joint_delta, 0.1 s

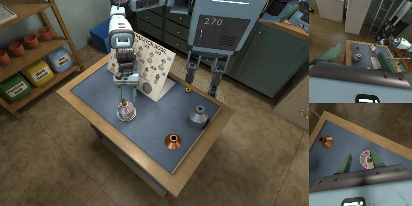R joints 102 63 -105 88 -98 44 19, 588 -412 176, 56 11 -82, 19 -98 0, 55. L joints 82 54 -26 125 -94 74 30, 421 184 521, 64 -66 -39, -67 -73 13, 110. Torso joints 514. Base. Camera 1064 -186 903, -55 -11 -83, -19 98 0

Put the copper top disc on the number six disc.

R504442479492468488566500 L506499502502501503503500 T499 B500500500
